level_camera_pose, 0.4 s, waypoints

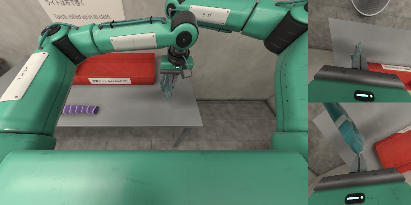R 86 328 539, 0 100 -1, -95 0 31, 3. L 79 326 335, 0 100 9, -100 0 5, 2. Base. Head 0 55. Camera 627, 0 82 57, 100 0 0
R521582385500600499405500531003 L520581334500600509400500505002 B500500500 E500500

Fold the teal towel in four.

R521582385500600499405500531004 L520581334500600509400500505003
